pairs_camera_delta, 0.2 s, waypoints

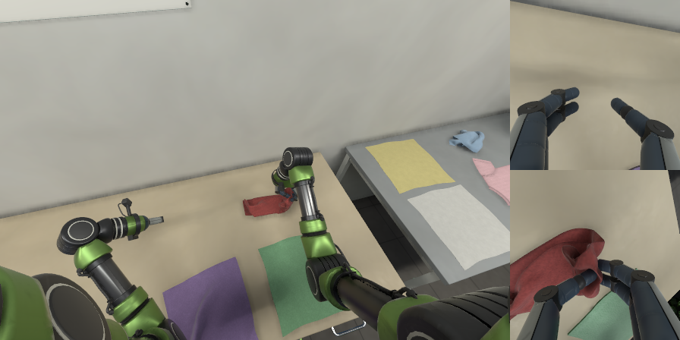R 143 109 851, 32 66 68, 90 0 -43, 0, tips 0 -5 140, 12 10 144, -12 9 145. L -370 189 741, 0 19 98, 97 -25 5, 45, tips 0 32 146, 12 -31 147, -12 -31 146. Base. Head 0 52. Camera 1598, 0 -62 -78

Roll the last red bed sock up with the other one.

R: position x=-16 y=-5 z=+3 rotation rx=-1.5 ry=+1.6 rz=-11.5 thumb thumb_x=+0 thumb_y=+18 thumb_z=-11 index index_x=+0 index_y=-18 index_z=-9 middle middle_x=+0 middle_y=-18 middle_z=-9 | L: position x=+0 y=+0 z=+0 grip=-1 thumb thumb_x=+0 thumb_y=+0 thumb_z=+0 index index_x=+0 index_y=+1 index_z=+0 middle middle_x=+0 middle_y=+0 middle_z=+0 | base forward=+0 left=+0 turn_left=+0.0 | head pan=+0.2 tilt=+0.0
